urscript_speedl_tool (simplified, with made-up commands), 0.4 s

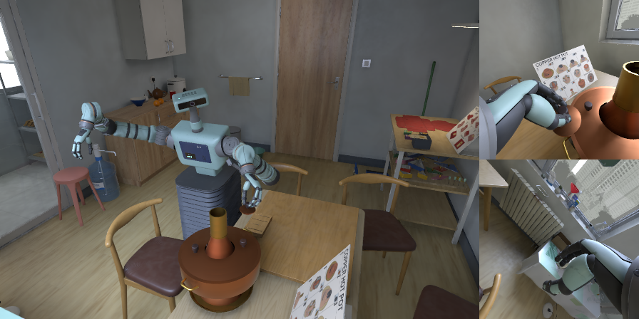R -706 525 1222, 0 100 0, -38 0 -93, 41, tips 13 12 104, 18 66 106, 3 66 105. L 22 609 934, -34 82 -46, -81 0 59, 13, tips 13 -26 104, 18 -51 106, 3 -53 105. Base. Camera 1658, -1 42 91, 100 1 0

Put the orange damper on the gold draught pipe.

right: speedl(in_tool([0.000, 0.000, 0.000, 0.00, 0.00, 0.00]), a=5)
right: rq_move(124)
right: set_thumb([0.000, 0.000, 0.000])
right: set_index([0.000, 0.000, 0.000])
right: set_middle([0.000, 0.000, 0.000])
left: speedl(in_tool([0.228, 0.014, -0.045, -0.16, -0.01, 0.23]), a=5)
left: rq_move(255)
left: set_thumb([0.000, 0.000, 0.000])
left: set_index([0.000, 0.000, 0.000])
left: set_middle([0.000, 0.000, 0.000])
set_base([0.000, 0.000, 0.000])
